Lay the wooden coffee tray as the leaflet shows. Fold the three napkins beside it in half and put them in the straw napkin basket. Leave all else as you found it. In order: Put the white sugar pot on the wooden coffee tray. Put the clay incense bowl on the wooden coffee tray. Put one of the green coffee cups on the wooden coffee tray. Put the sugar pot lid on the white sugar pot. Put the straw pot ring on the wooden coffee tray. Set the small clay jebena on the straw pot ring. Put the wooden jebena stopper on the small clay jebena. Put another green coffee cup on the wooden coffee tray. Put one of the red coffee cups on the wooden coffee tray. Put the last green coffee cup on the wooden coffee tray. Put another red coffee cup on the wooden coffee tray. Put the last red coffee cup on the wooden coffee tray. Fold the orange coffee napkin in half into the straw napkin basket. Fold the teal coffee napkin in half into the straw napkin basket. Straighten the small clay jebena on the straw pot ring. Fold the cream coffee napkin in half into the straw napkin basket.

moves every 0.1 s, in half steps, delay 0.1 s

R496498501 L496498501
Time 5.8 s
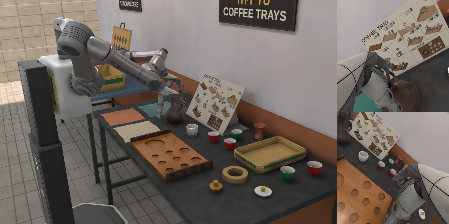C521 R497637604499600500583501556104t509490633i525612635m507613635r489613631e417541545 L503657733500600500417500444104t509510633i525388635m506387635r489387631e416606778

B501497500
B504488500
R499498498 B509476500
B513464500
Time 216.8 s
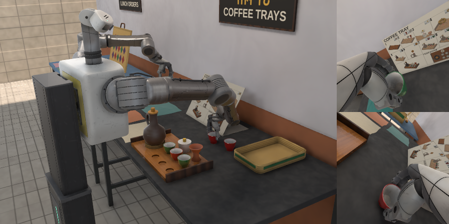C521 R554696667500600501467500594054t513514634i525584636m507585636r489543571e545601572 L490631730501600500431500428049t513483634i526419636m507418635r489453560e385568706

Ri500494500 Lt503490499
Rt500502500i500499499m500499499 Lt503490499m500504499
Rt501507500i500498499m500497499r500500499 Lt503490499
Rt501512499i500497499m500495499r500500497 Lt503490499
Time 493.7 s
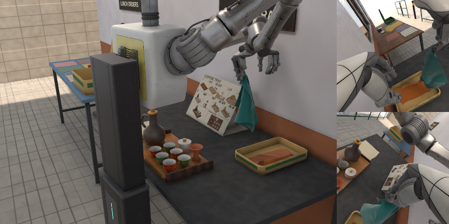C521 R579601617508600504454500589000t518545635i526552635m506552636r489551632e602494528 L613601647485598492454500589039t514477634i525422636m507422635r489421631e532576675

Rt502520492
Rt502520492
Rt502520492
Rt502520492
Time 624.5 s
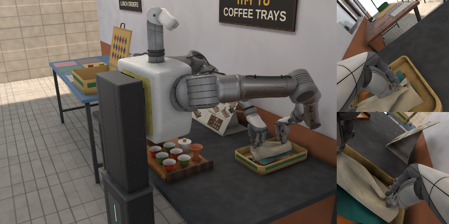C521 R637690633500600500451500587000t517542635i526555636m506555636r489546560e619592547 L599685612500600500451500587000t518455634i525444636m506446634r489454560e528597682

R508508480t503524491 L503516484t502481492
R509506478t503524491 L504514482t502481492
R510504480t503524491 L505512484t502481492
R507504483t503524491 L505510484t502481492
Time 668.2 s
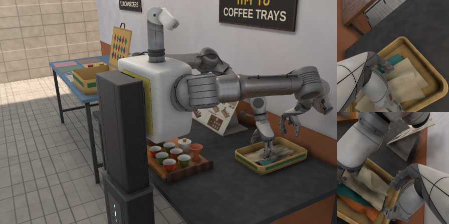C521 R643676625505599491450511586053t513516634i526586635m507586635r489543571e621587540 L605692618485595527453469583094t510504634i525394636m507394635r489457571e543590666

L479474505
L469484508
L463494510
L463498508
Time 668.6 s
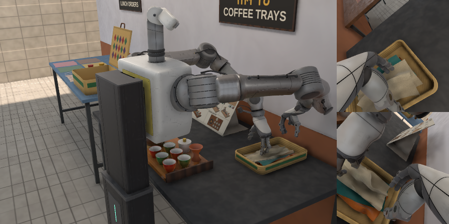C521 R643676625505599491450511586053t513516634i526586635m507586635r489543571e621587540 L600688619485595527453469583094t510504634i525394636m507394635r489457571e541585669

L465502510
L467506509e487508519
L475516506e490522514
L484526503e494530506
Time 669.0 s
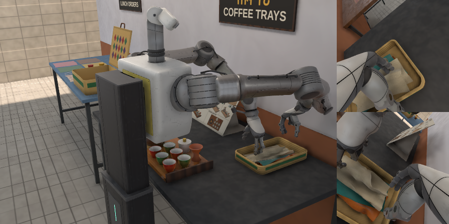C521 R643676625505599491450511586053t513516634i526586635m507586635r489543571e621587540 L594689621485595527453469583094t510504634i525394636m507394635r489457571e538582672

L492526501e498530501
L496518499e501524497
L497508499e501516497
Le498510501
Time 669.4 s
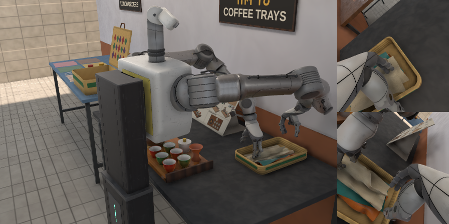C521 R643676625505599491450511586053t513516634i526586635m507586635r489543571e621587540 L593694622484595527453469583094t510504634i525394636m507394635r489457571e538587673

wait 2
L499500498
L498500494
L499498492499498498500
L499498490
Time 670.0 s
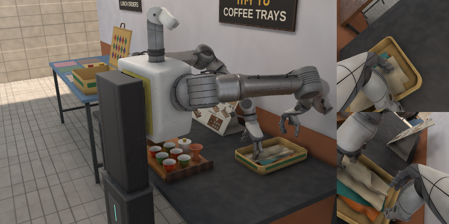C521 R643676626505599491450511586053t513516634i526586635m507586635r489543571e621587540 L593695621484595527453469583094t510504634i525394636m507394635r489457571e538587673

L499498490
L501498489
L501498489
L501498489
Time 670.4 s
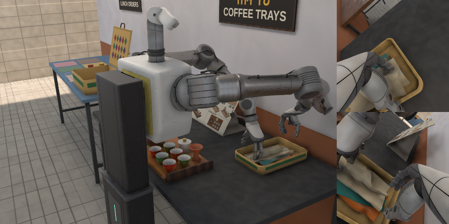C521 R643676625505599491450511586053t513516634i526586635m507586635r489543571e621587540 L593695619485595527452469582094t510504634i525394636m507394635r489457571e539587671

L499498490
L499498492
L499498492
hold
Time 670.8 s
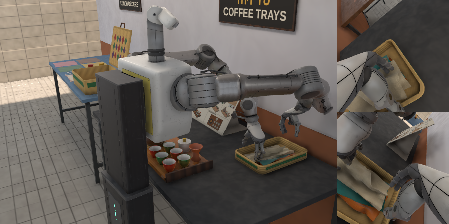C521 R643676625505599491450511586053t513516634i526586635m507586635r489543571e621587540 L594695617485595527452469582094t510504634i525394636m507394635r489457571e540587670

hold
L497498499
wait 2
L497500499
L497504497
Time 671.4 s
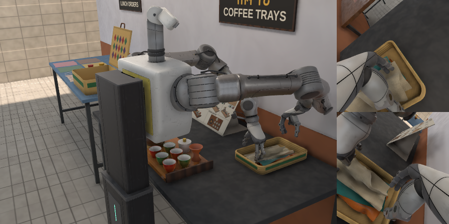C521 R643676625505599491450511586053t513516634i526586635m507586635r489543571e621587540 L594695616485595527452469582094t510504634i525394636m507394635r489457571e541587669

L498504494
L499500492500502500500
L501498489
L501498489500500500500
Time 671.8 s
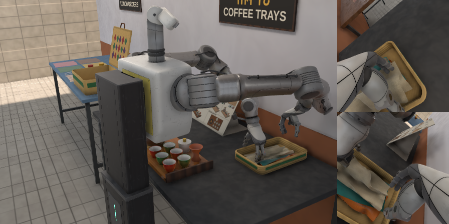C521 R643676625505599491450511586053t513516634i526586635m507586635r489543571e621587540 L594695615485595527453469583094t510504634i525394636m507394635r489457571e541588668

L499498492
L499498492
L499498492
L499498492
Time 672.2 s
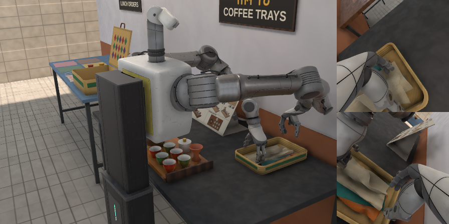C521 R643676625505599491450511586053t513516634i526586635m507586635r489543571e621587540 L595695613485595527453469583094t510504634i525394636m507394635r489457571e542588667

L498498494
hold
hold
L497492499m500503501
L497486499t501496500i500504500m500506501
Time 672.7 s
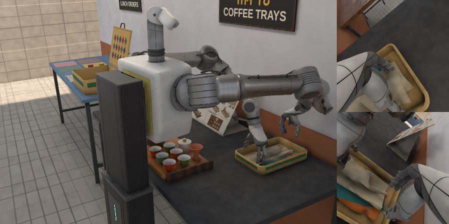C521 R643676625505599491450511586053t513516634i526586635m507586635r489543571e621587540 L595695612485595527453469583094t510504634i525394636m507394635r489457571e543588666

L498478501t501493500i500507500m500509501
L496474501t502490500i500510500m500511500
L496470499497498499500t502490500i500510500m500511500
L493468498492498496500t502490500i500510500m500511500
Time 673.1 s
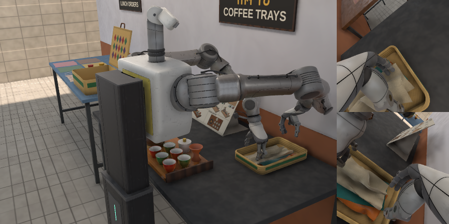C521 R643676625505599491450511586053t513516634i526586635m507586635r489543571e621587540 L595692612485595527453469583079t511498634i525401636m507403636r489457571e543585667

L493476498487496494500t502490500i500510500m500511500
L491488499485496492500t502491500i500510500m500511500
L491496499485496492500t502491500i500510500m500506500
L491498497485494492500t501492500i500504500m500504500
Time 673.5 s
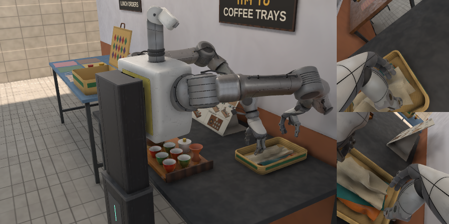C521 R643676625505599491450511586053t513516634i526586635m507586635r489543571e621587540 L595687611488597519450478584054t513485634i525414636m507417636r489457571e539584672

L492498494484494491500t500497500i500504500
L492498496484494491500t500501500
L491498497484496491500t500496499i500505499m500503499r500500499
L491498497484496491500t500498500i500501500m500500499r499500500
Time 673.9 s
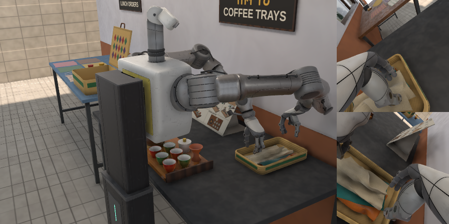C521 R643676625505599491450511586053t513516634i526586635m507586635r489543571e621587540 L594687610494600508446490583043t514480634i525420636m507421636r489457571e533588678

L491498497485494492500m500499500r500500501
L492498494485494492500i500498500r500500501
L492500494486494490500
L492500496486496490500
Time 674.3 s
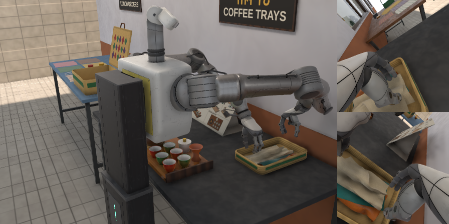C521 R643676626505599491450511586053t513516634i526586635m507586635r489543571e621587540 L593687609500600497442503582040t514478634i525421636m507421635r489457572e527594684

L490504495484496491500
L491512497485496492500
L493522498489496493500
L497528499494496496500
